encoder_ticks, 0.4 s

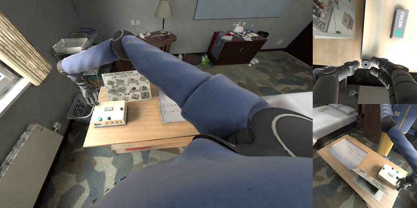R joints 90 -8 -117 57 -68 14 -4, 872 200 927, 0 -1 -100, -95 31 0, 28, tips 0 -26 177, 15 25 178, -15 25 178. Torso joints 842. Base. Head -26 53. Camera 127 -33 1650, 54 -26 -80, -43 -90 0
3077,1955,720,2691,1279,2212,1998,28,0,-26,177,15,25,178,-15,25,178,842,0,0,2048,1758,2648

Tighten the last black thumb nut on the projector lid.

3137,1924,584,2727,1398,2316,1492,28,0,-26,177,15,25,178,-15,25,178,842,0,0,2048,1758,2648
